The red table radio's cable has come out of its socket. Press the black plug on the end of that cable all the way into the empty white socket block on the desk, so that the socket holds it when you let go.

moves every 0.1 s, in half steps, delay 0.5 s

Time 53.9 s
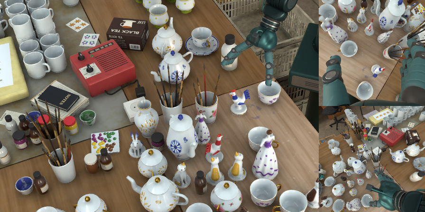C546 R558790563457581459419486556126t500424645i535574647m512574647r488574647l465574647

hold
R488498507t500503500i500496500m500496500r500496500l500496500
R467492516499500498500t500507500i500493500m500493500r500493500l500493500
R440488529t500510500i500490500m500490500r500490500l500490500
R418484540499500496500t500510499i500490499m500490499r500490499l500490499
R404484548499500496500t500509499i500490499m500490499r500490499l500490499
R398482550499500496500t500508500i500490500m500490500r500490500l500490500
R396486551498498497500t500507499i500490500m500490500r500490500l500490500
R397488553498498497500t500507499i500489500m500489500r500489500l500489500
R396492554498500497500t500507499i500488500m500488500r500488500l500488500
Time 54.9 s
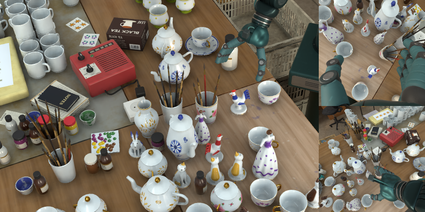C546 R548788568459581459419487557111t500433645i535563647m512563647r488563647l465563647

R397494553499500496500t500508500i500488500m500488500r500488500l500488500
R397498553499500496500t500509500i500488500m500488500r500488500l500488500
R396502554t500510500i500495500m500495500r500495500l500495500
R397510553498500497500t500511500i500495500m500495500r500495500l500495500
R399516552498500497500t500512500
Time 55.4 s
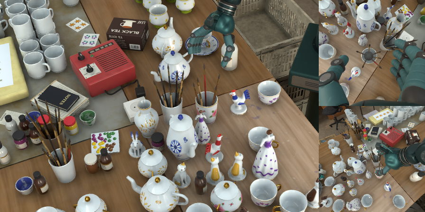C546 R523784581462582457418491556086t500443644i535547646m512547646r488547646l465547646

R399524552498500497500t500511500
R401530551498500497500t500504500i500497500m500497500r500497500l500497500
R404544548499500496500t500515498i500493499m500493499r500493499l500493499
R410558544499500496500t500502500i500499500m500499500r500499500l500499500
R423574534498500497500t500504499
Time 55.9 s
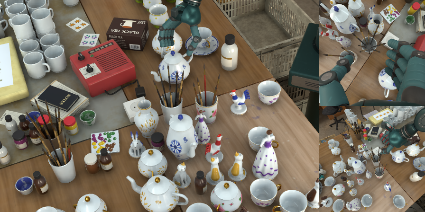C546 R498786595466583456417495556064t500454645i535536647m512536647r488536647l465536647

R434588529498500497500t500499500i500503500m500503500r500503500l500503500
R455594516i500502500m500502500r500502500l500502500
R472594509
R486580501
R495562496
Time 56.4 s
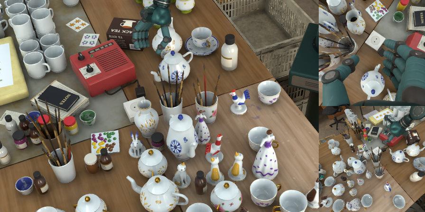C546 R475798607469584455417499555051t500464644i535533646m512533646r488533646l465533646

R499536496
hold
hold
R500500500
hold
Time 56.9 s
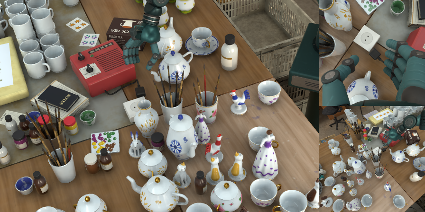C546 R468818609470584455417500555053t500464644i535534646m512534646r488534646l465534646

R500502500
R497510500504492499500
R495522496510484500500
R492534496516476501500
R490538497517472503500
R490544497517468503500
R492544496517468503500
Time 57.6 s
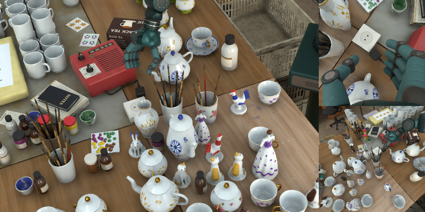C546 R468821608470584455416500555053t500464644i535534646m512534646r488534646l465534646

R495546496517468500500
R495544496517468500500
R494540499514470499500
R496538498512474499500
R498540497507480500500
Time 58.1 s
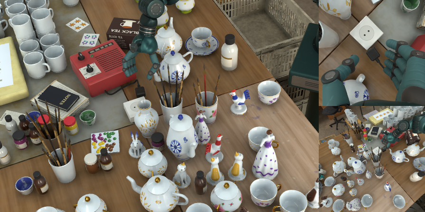C546 R466830608478589460406493534053t500464644i535534646m512534646r488534646l465534646

R499542496506488501500
R499542498503494500500
R500540497
R499532498
R500520497
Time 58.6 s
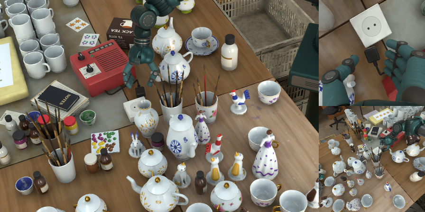C546 R465840607488594467401491509053t500464644i535534646m512534646r488534646l465534646

R500510500
hold
hold
Rt500502500i500498500m500498500r500498500l500498500
Rt500505500i500495500m500495500r500495500l500495500
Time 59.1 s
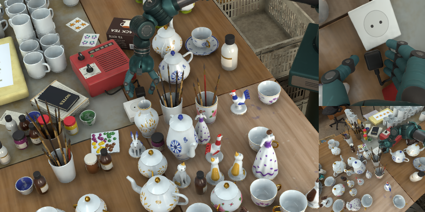C546 R465849607489594468401490505053t500464644i535534646m512534646r488534646l465534646

Rt500509500i500491500m500491500r500491500l500491500
Rt500511500i500489500m500489500r500489500l500489500
Rt500512500i500488500m500488500r500488500l500488500
Rt500506500i500498500m500498500r500497500l500498500
Rt500512496i500499499m500499499r500496498l500499499
Rt500524490i500495497m500494497r500490496l500495497
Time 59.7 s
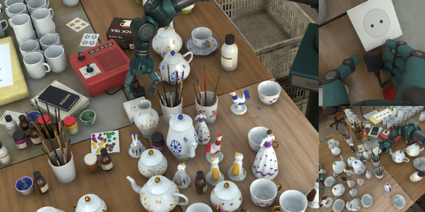C546 R465850607489594468401490505046t500467644i535530646m512530646r488530646l465530646

Rt500532485i500490496m500489496r500484495l500490496
Rt500528487m500487496
Rt500528487i500492499m500481495r500476494l500491499
Rm500480494r500476493l500493498
Rr500475493l500493499
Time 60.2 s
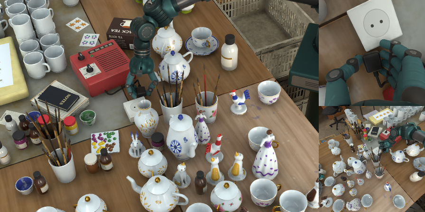C546 R465850607489594468401490505033t500475644i535521645m512524646r488528647l465521645

Rm500479494
R500490500
R499478498
R500458493500496500500
R500446483502490499500
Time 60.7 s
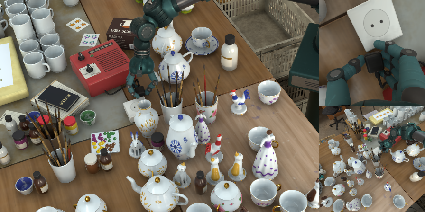C546 R465850607489594468401490505031t500478642i535510643m512525646r488529647l465515644

R497448465503486500500
R494470445503482500500
R494490435503480500500
R494504435503480500500
R495506446503486500500
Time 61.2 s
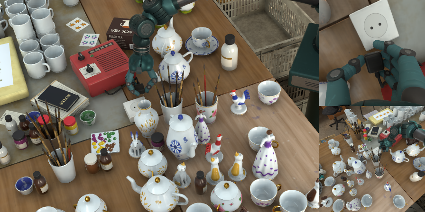C546 R465843605490594468400490502031t500478642i535510643m512525647r488529647l465515645

R496506458500492500500
R498504474
hold
hold
hold
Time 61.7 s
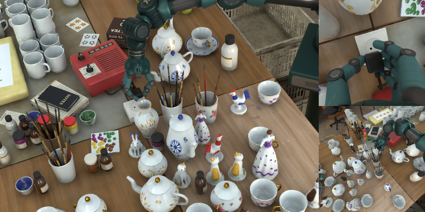C546 R464840591495595470401490487031t500478642i535510643m512525647r488529647l465515645

hold
R498502501497502500500
R497506502496502501500
R497510502496502501500
R498510501t500527488m500479493l500494497
R500510500
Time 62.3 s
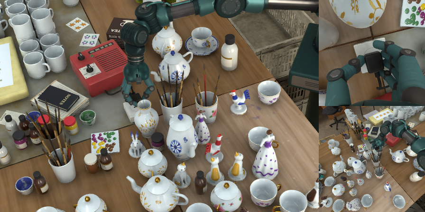C546 R463840588495595469402490485031t500478642i535510643m512525647r488529647l465515645

R500510500
R499510498
R500512500
R502514499
R503514500
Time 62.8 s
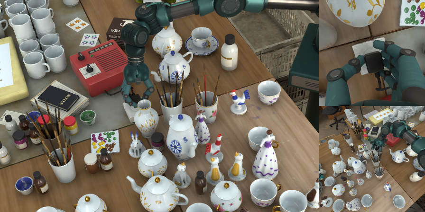C546 R463843588494594467401490487031t500478643i535510643m512525647r488528647l465514644

R503514500
R503516500
hold
hold
hold
